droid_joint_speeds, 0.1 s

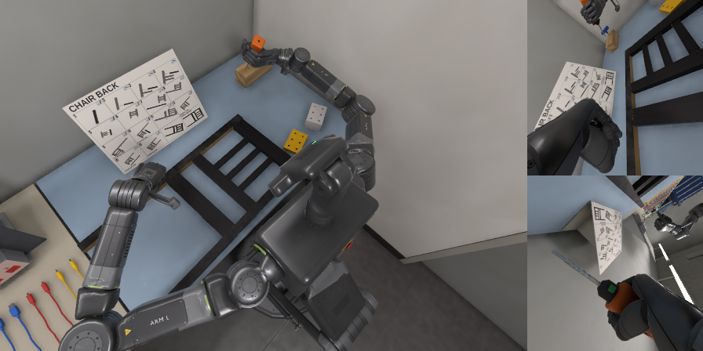R joints 68 59 -46 77 -22 37 -10, 688 -325 273, 93 18 31, -13 98 -17, 0, tips 17 39 119, 25 52 120, 5 42 121, -12 48 120, -28 63 110. L joints 110 70 -89 120 89 -60 -7, 477 235 153, 21 14 -97, -57 82 -1, 0, tips 21 -44 80, 18 -47 124, 6 -44 75, -10 -41 66, -22 -39 60. Torso joints 198. Base. Camera 39 241 930, 27 -33 -90, -68 -73 7

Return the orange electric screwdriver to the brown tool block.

[0.00, 0.01, 0.00, 0.02, 0.00, -0.01, 0.00, 1.00, 0.000, 0.000, 0.000, 0.008, -0.025, -0.018, -0.002, 0.033, 0.028, 0.000, 0.000, 0.000, 0.000, 0.000, 0.000, 0.00, 0.01, 0.00, 0.01, 0.00, 0.00, 0.00, 1.00, 0.000, 0.000, 0.000, 0.000, 0.000, 0.000, 0.000, 0.000, 0.000, 0.000, 0.000, 0.000, 0.000, 0.000, 0.000, 0.000, 0.043, -0.012, 0.11]
